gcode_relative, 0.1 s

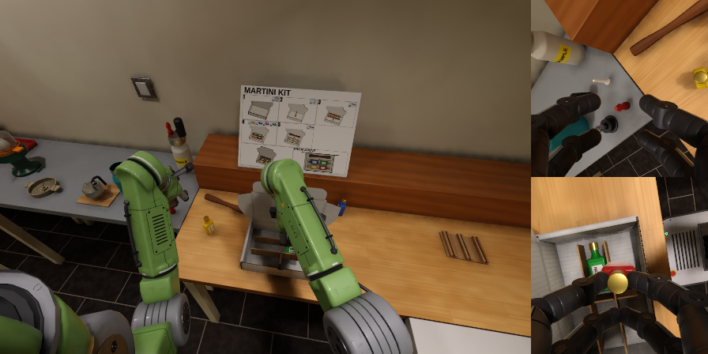R 455 -22 1017, -4 -21 -98, -99 16 0, 13, tips 18 -15 146, 18 13 146, -18 5 145, -18 -5 145. L 534 366 1087, 54 20 -82, -57 -63 -53, 33, tips 18 25 147, 18 -25 147, -18 -25 147, -18 25 146. Base. Camera 113 14 1628, 69 11 -72, 15 -99 0

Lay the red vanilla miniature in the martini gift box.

T1 G91 G1 X-2.4 Y9.1 Z-4.8 A0.0 B0.1 C2.7 S0.0
T2 G91 G1 X0.0 Y0.0 Z0.0 A0.0 B0.0 C0.0 S33.7
